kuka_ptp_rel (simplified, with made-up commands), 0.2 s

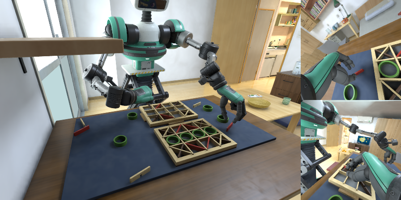R joints 42 33 -24 69 112 -109 -62, 424 -182 102, -55 39 -74, 2 89 46, 0, tips 16 39 125, 25 53 126, 7 54 125, -10 43 56, -22 42 51. L joints 78 20 -83 68 29 -69 79, 679 95 64, 11 3 -99, -94 -34 -11, 20, tips 15 -30 124, 24 -64 126, 7 -64 126, -10 -40 66, -22 -39 59. Torso joints 232. Base. Camera 1019 -441 384, -83 40 -40, 44 90 -1

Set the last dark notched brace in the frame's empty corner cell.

R: PTP_REL {A1 1.03, A2 2.45, A3 -5.20, A4 4.24, A5 -0.25, A6 1.53, A7 -4.43}
L: PTP_REL {A1 -0.09, A2 0.14, A3 0.03, A4 -0.18, A5 0.01, A6 0.30, A7 -0.15}
L: GRIP(19.6)
